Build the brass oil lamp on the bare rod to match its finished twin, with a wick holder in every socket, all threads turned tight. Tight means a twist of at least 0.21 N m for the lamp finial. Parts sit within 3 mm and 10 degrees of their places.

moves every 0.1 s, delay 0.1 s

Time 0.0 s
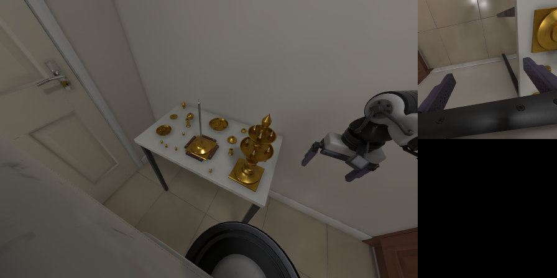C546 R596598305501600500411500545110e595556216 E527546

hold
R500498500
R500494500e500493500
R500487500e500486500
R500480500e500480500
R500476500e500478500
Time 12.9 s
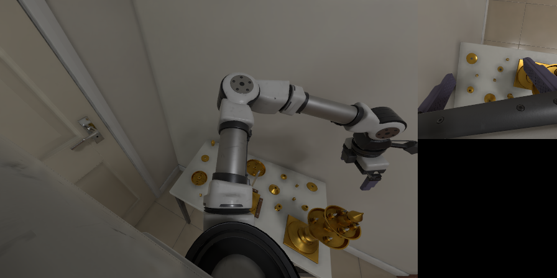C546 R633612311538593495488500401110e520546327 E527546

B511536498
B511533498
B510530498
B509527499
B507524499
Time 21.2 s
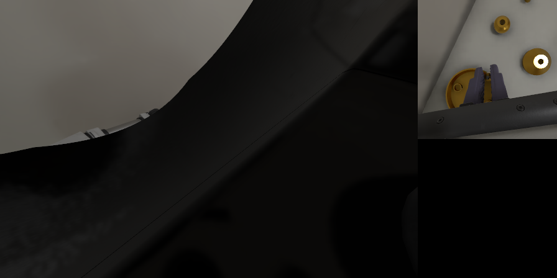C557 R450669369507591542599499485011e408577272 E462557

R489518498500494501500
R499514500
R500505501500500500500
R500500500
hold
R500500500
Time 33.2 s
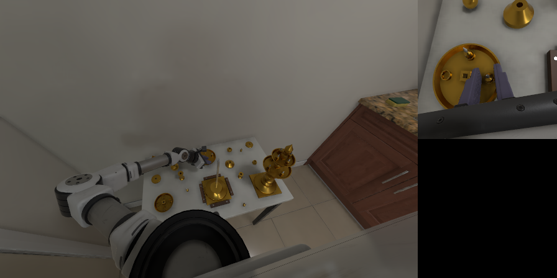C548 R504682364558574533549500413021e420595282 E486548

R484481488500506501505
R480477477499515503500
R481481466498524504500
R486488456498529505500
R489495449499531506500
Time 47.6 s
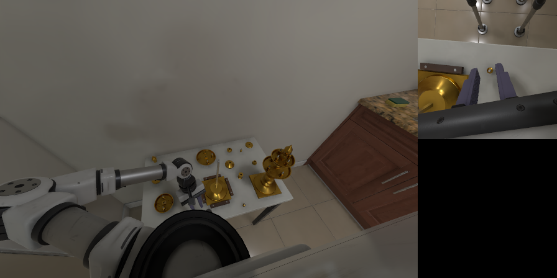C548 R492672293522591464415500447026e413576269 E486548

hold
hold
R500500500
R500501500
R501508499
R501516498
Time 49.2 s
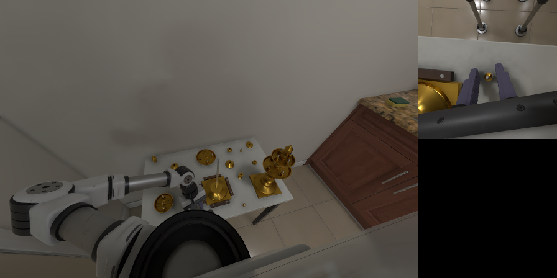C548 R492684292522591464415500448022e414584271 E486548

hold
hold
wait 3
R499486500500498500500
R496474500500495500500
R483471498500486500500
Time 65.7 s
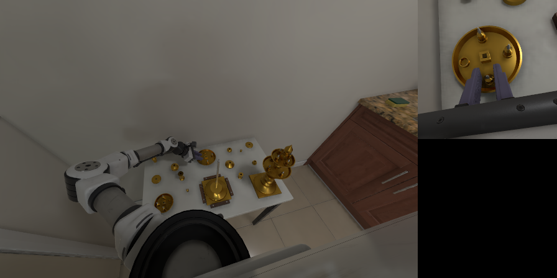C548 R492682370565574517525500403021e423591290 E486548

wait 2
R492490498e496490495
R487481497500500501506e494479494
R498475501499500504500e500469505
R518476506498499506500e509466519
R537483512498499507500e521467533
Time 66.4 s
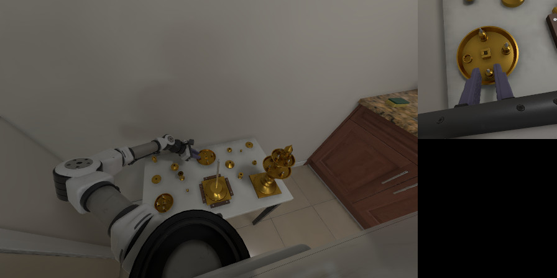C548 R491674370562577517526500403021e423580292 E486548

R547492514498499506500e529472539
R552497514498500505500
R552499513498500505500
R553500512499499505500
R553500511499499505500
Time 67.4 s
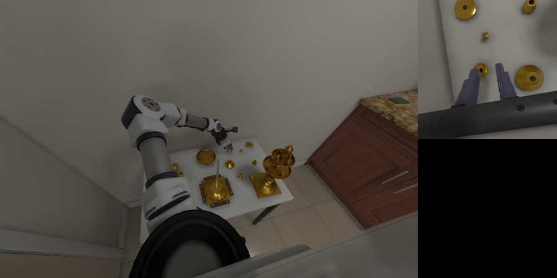C548 R545669383545588513528500404027e468561327 E486548

R541502508499500504500e540502514
R525511506499500503500e525512510
R510517503
R501513500
R500504500
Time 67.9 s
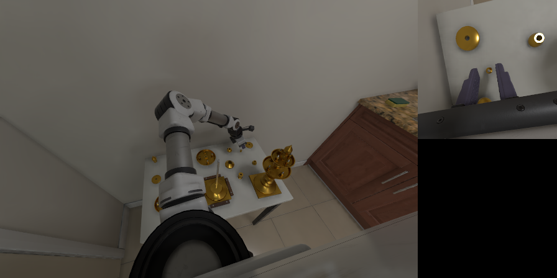C548 R557674386541590512528499404027e480565331 E486548

hold
hold
R501508501
R503516501
R504521501
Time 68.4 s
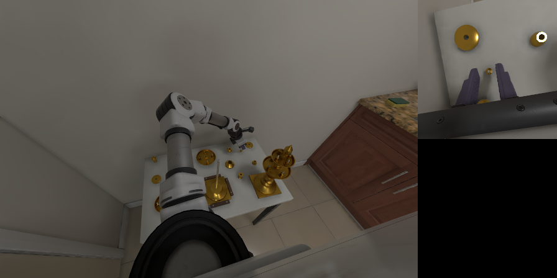C548 R557676386541590512528500404027e481568332 E486548

R503520502
R502516501
R501510501
R500504500
hold
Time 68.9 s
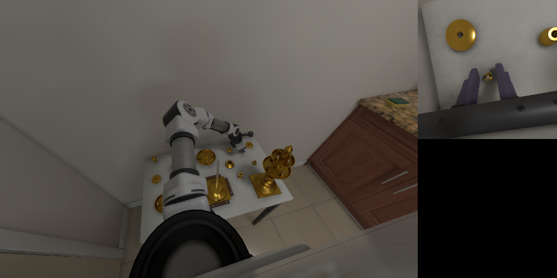C548 R558684386541590512528500404027e482573333 E486548

hold
R500500500500500501473
hold
R501500500500500500500
hold
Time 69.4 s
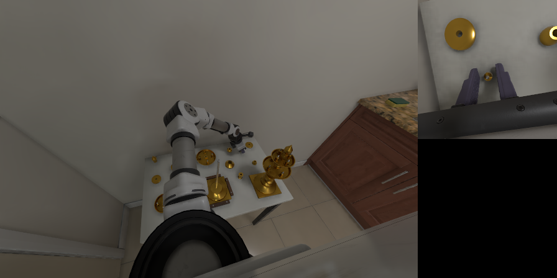C548 R558684386540591512528500404012e483573333 E486548

hold
hold
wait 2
R499487500500499500500
R496475499
R484468497500497500500e481472492
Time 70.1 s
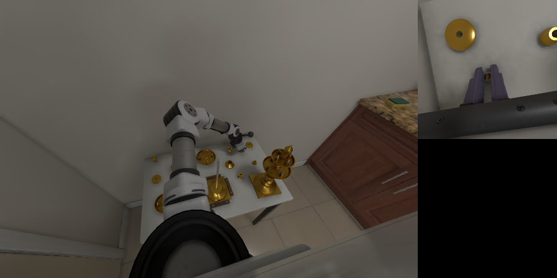C548 R558681386541591512529500404011e482569332 E486548

R470471493500495500500e468476488
R457479491500494500500e457483484
R450487489500495500500e454488481
R447491488499495500500e451495478
R448491489500495500500
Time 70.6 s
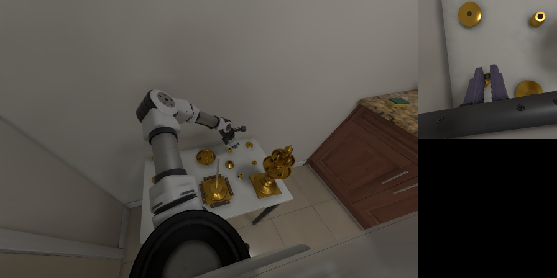C548 R539669382539591516537501407011e461560323 E486548

R447494492500495500500
R447496496500495500500
R447501502499495500500
R448507507499495500500
R454515509500496500500
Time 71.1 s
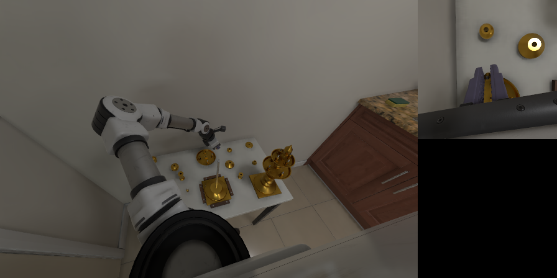C548 R512667380538591519546500411011e443560312 E486548

R463520509500496500500
R478522506
R491520503
R498512501
R500504500
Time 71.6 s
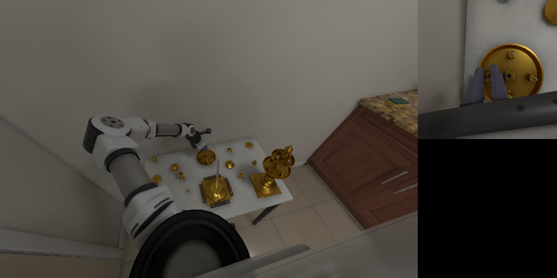C548 R499677383537591520549499413011e438569310 E486548

hold
hold
R500502500
R500504500
R500505501
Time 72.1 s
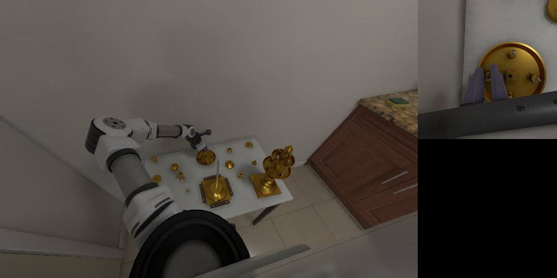C548 R499678383537591521549500413011e439570310 E486548

R499506501
R499506500
R500506500
R500506500
R500506500
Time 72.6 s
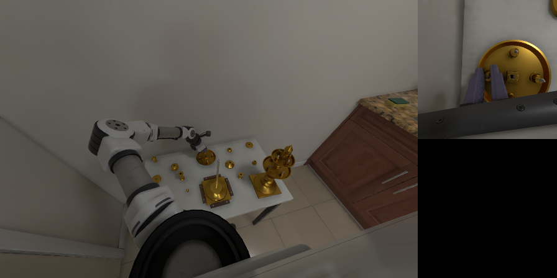C548 R498681383537591520549500413011e439572310 E486548

R500505500
R500503500
R500502500500499500510
hold
hold
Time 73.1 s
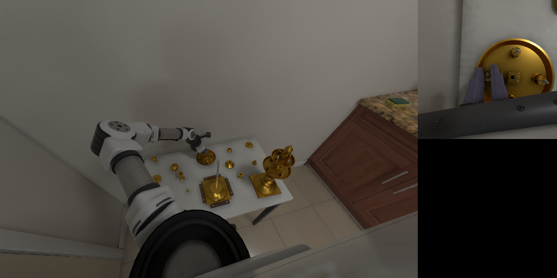C548 R498683383537591521550500414014e439573311 E486548

hold
hold
hold
R495488497
R490477492500501500505
R485470480501503500500
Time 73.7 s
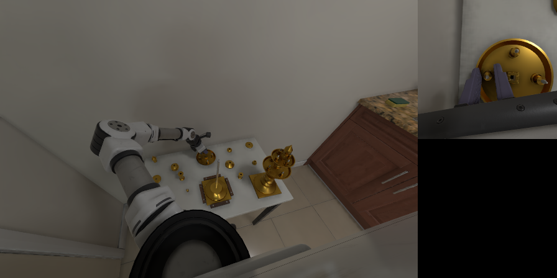C548 R497680382537591521550500414021e437569308 E486548

R484472467500505500500
R484480456500506500500
R486490449500506500500
R485497446500506500500
R483498446500506500500e476495459
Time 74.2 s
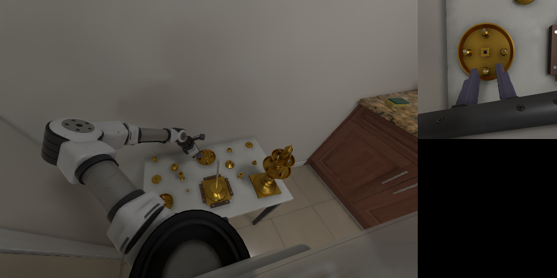C548 R489670362538591518542501409026e426558292 E486548

R481498446499505500500e473504452
R481497447499505500500e475505449
R482496447500505500500e480500448
R484496448500505500500e482503445
R487500451500505500500e486505449
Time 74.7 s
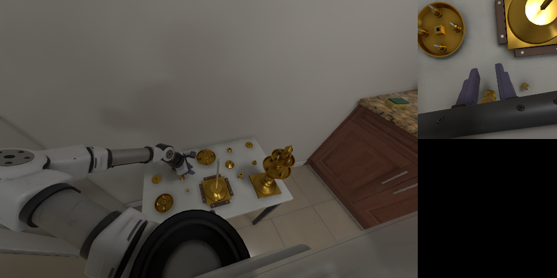C548 R480668334539591515534501406026e415558265 E486548

R489505458499505500500e492504462
R494513473e496507482
R497517489e497511496
R500513498e498507503
R500505500e500503503
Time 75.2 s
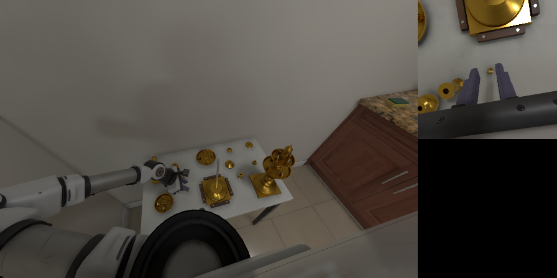C548 R476673319540591512529500404026e412562256 E486548

Re500499501
hold
R500501500
R501508501
R503516501
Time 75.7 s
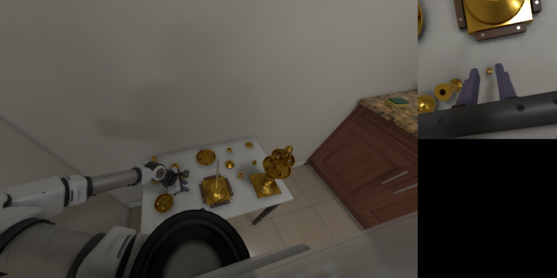C548 R476674319540591512529500404026e412562257 E486548

R503521501
R502521501
R502516501
R501510500
R500505500
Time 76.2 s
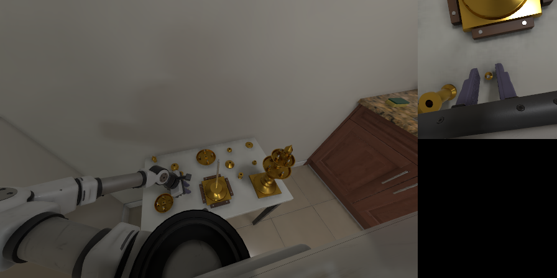C548 R478683320540591512529500404026e412569261 E486548

hold
hold
R500500499500500500473
hold
R500500500
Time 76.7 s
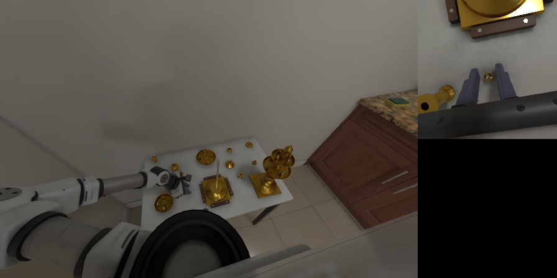C548 R477684319540591512529500404026e412569261 E486548

hold
hold
hold
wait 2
R500488500
R498476499500498500500
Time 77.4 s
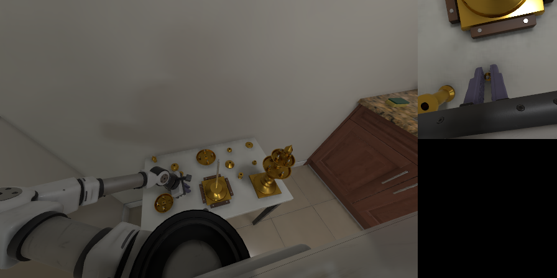C548 R478684319540591512529500404011e412568261 E486548

R488472493500490500500
R476476487500482499500e498484453
R465484483501477499500e498493439
R459492479500476500500e500503432
R462500477500478500500e504504441
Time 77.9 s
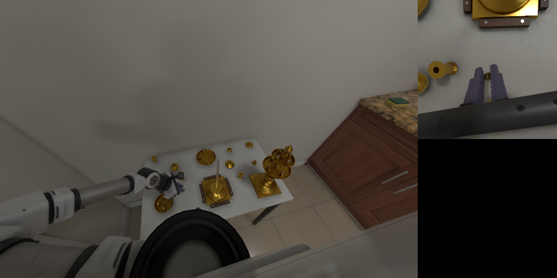C548 R467672314536590523553500415011e412561237 E486548

R471506477500481500500e506502456
R484513485500488500500
R494516494
R499512499
hold
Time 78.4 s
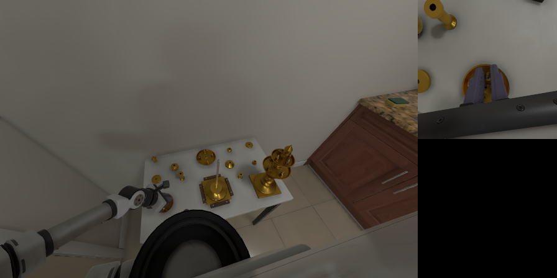C548 R457677306530590530571500429011e413564226 E486548

hold
R500500500
hold
R500503500
R499505500
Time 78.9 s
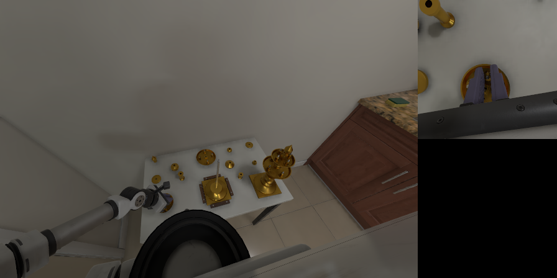C548 R457678306530591530571500429011e413565226 E486548

R499506500
R499506501
R500506500
R500506500
R500506500
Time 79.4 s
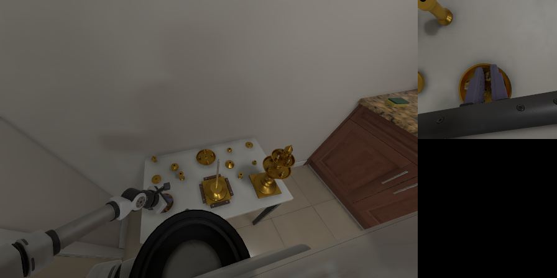C548 R456681306530591530571500429011e412568227 E486548

R500506500
R500504500
R500502500500500500510
R500501500
hold
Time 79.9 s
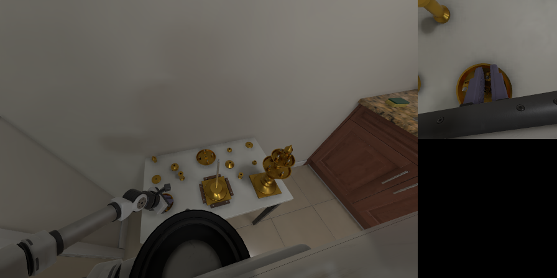C548 R456683306530591530571500429017e412569227 E486548

hold
hold
hold
R497488497500501500500
R496477495501503499540e505481486
R508473502503511497540e504491490
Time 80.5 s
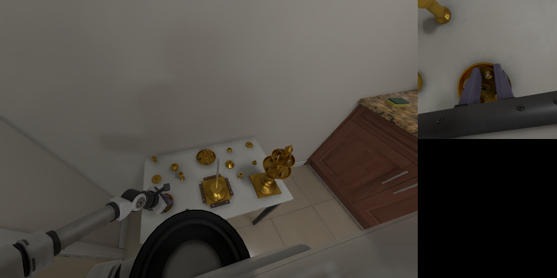C548 R455678305531590530569500428021e413565225 E486548

R525477513504518495540
R538487523504520495540
R545495528503518495530
R548500530503516495500
R547501531502515495500
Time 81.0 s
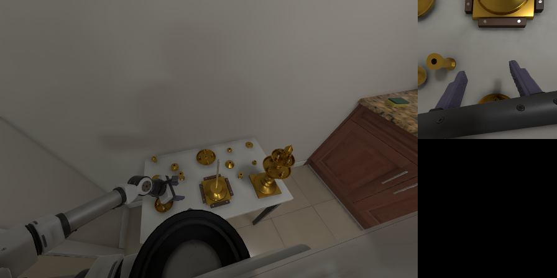C548 R474672316547585523544500410070e410572237 E486548

R546500531502515495500
R546498531502515495500
R546497531502514495500
R546496532501513495500
R545495532501513495500
